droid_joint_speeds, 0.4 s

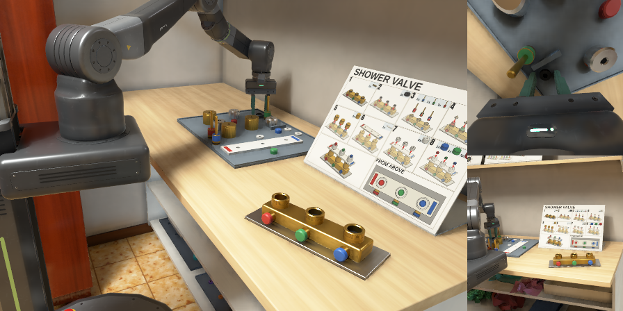R joints -39 80 34 0 66 -32, 665 406 825, 0 0 -100, -95 32 0, 37. Torso joints 539. Base. Camera 53 -951 1258, 33 86 -38, 94 -34 2

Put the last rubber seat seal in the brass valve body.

[0.00, 0.01, -0.02, 0.00, 0.01, -0.02, 0.81, 0.000, 0.000, 0.000, 0.000]
